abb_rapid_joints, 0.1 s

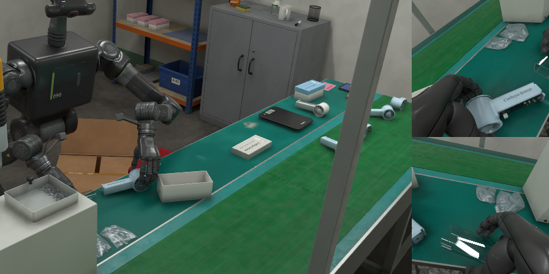R joints 5 36 1 133 36 -75 47, 429 -235 23, 10 43 -90, 98 -22 0, 59, tips 15 10 124, 23 84 125, 6 84 125, -10 40 66, -22 39 60. L joints 59 26 -56 111 44 -76 44, 487 -9 51, -11 -22 -97, -89 46 0, 75, tips 15 -2 124, 21 -92 125, 4 -92 125, -12 -92 122, -27 -94 108. Torso joints 172. Camera 1546 -1152 965, -51 74 -43, 79 61 10
T_ROB_R: MoveAbsJ [4.6,36.1,1.4,133.3,35.7,-75.3,47.2], vmax, fine, tool0;
T_ROB_R: g_MoveTo 59.4;
T_ROB_R: Set_thumb [15.1,9.7,124.3];
T_ROB_R: Set_index [23.5,83.7,125.4];
T_ROB_R: Set_middle [6.1,84.4,125.1];
T_ROB_R: Set_ring [-10.1,40.0,66.4];
T_ROB_R: Set_little [-21.6,39.2,59.6];
T_ROB_L: MoveAbsJ [59.5,25.7,-56.4,110.7,43.8,-75.7,44.2], vmax, fine, tool0;
T_ROB_L: g_MoveTo 74.8;
T_ROB_L: Set_thumb [15.1,-1.8,124.2];
T_ROB_L: Set_index [21.0,-91.6,125.2];
T_ROB_L: Set_middle [4.1,-91.5,125.3];
T_ROB_L: Set_ring [-12.4,-92.5,121.6];
T_ROB_L: Set_little [-27.3,-93.6,107.6];
Set_torso [172.0];

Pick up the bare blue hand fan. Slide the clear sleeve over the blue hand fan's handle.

T_ROB_R: g_MoveTo 49.3;
T_ROB_R: Set_thumb [15.1,14.6,124.3];
T_ROB_R: Set_index [23.5,78.8,125.4];
T_ROB_R: Set_middle [6.1,79.5,125.1];
T_ROB_R: Set_ring [-10.2,40.1,66.0];
T_ROB_R: Set_little [-20.8,39.5,59.4];
T_ROB_L: g_MoveTo 63.2;
T_ROB_L: Set_thumb [15.1,-7.7,124.2];
T_ROB_L: Set_index [21.0,-85.7,125.2];
T_ROB_L: Set_middle [4.1,-86.6,125.3];
T_ROB_L: Set_ring [-12.4,-87.6,121.6];
T_ROB_L: Set_little [-27.3,-89.6,109.6];
